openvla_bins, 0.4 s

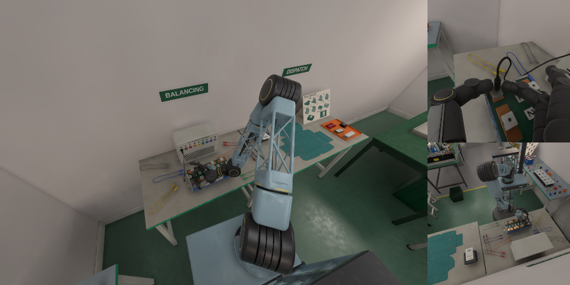R -134 231 919, -91 30 30, -1 -72 70, 15, tips 0 -22 159, 30 99 174, 0 16 161, -30 98 175. Camera 954, 0 -71 -71

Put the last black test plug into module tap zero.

126 126 126 126 130 127 27 128 130 128 128 140 119 128 128 128 128 141 118
